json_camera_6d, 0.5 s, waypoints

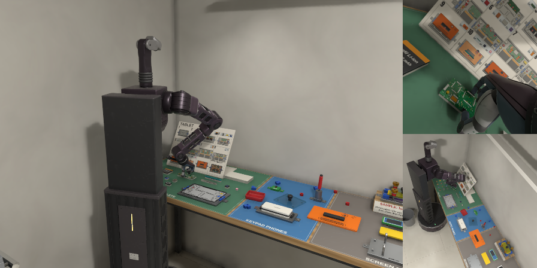R -87 249 1922, 0 96 27, 55 -22 80, 25, tips 13 13 91, 13 65 91, 5 37 56, -8 35 49, -18 34 45. Base. Camera 754, 1 -96 -27
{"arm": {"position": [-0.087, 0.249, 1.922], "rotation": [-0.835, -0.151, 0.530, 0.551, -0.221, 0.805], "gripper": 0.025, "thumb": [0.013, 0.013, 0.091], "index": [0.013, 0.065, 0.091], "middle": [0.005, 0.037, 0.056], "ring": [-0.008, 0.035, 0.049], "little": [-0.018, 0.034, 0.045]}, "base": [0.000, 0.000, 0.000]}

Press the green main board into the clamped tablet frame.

{"arm": {"position": [-0.055, 0.236, 1.862], "rotation": [-0.982, -0.054, 0.180, 0.188, -0.259, 0.947], "gripper": 0.010, "thumb": [0.013, 0.019, 0.090], "index": [0.014, 0.059, 0.090], "middle": [0.005, 0.038, 0.053], "ring": [-0.008, 0.035, 0.048], "little": [-0.018, 0.035, 0.043]}, "base": [0.000, 0.000, 0.000]}
